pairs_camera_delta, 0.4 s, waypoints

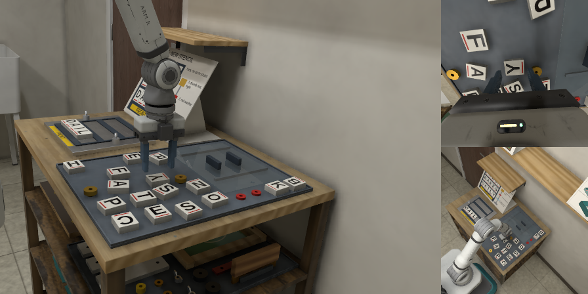R -151 42 938, -8 93 35, 85 -11 51, 56. Base. Camera 434, 9 -93 -35

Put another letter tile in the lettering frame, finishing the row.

position x=-3 y=+27 z=+11
